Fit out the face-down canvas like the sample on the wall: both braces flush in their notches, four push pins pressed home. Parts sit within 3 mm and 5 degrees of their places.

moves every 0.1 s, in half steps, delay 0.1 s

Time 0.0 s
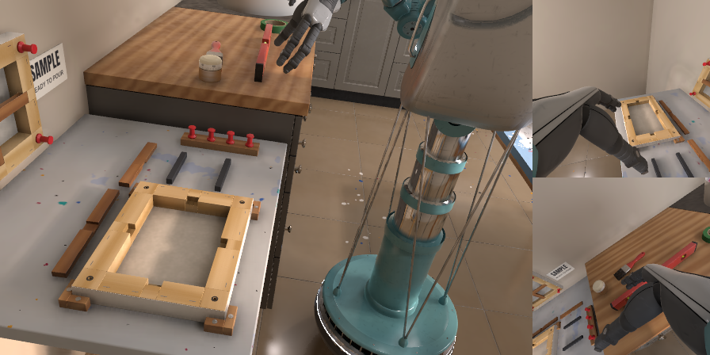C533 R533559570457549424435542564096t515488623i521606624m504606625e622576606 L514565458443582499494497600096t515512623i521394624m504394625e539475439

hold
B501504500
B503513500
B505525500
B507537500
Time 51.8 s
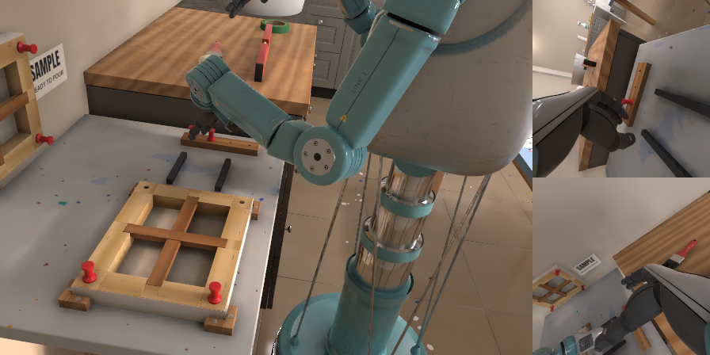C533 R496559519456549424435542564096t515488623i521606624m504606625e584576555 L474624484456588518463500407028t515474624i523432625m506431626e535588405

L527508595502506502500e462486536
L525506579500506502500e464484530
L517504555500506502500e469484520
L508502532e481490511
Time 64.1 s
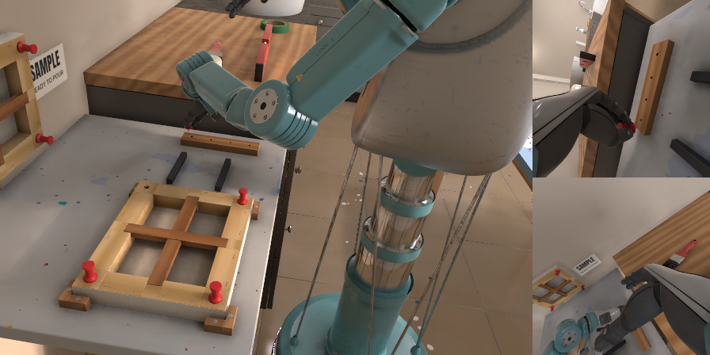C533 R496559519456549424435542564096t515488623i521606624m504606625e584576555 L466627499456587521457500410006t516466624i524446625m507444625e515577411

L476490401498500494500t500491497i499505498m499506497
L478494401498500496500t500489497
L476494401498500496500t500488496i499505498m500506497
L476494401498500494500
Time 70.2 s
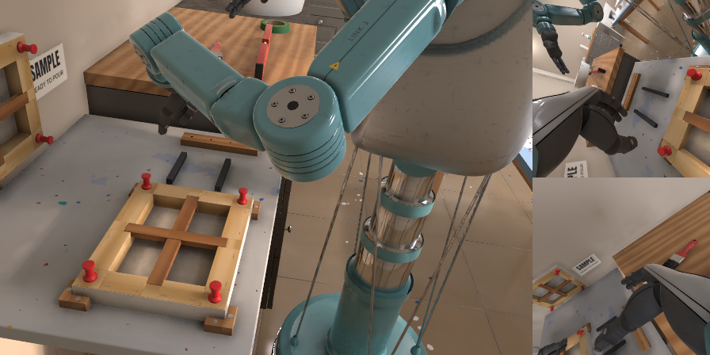C533 R496559519456549424436542564096t515488623i521606624m504606625e584576555 L466600443467593516458501409040t515481624i524426625m507426625e517558363

hold
hold
hold
hold
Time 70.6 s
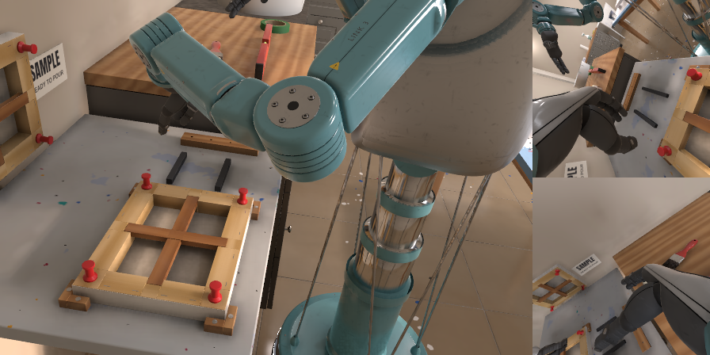C533 R496559519456549424435542564096t515488623i521606624m504606625e584576555 L466600443467593516458501409040t515481624i524426625m507426625e517558363

hold
hold
hold
hold
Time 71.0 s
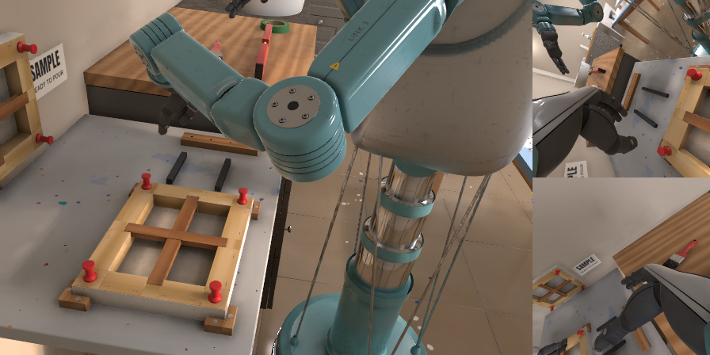C533 R496559519456549424435542564096t515488623i521606624m504606625e584576555 L466600443467593516458501409040t515481624i524426625m507426625e517558363

done
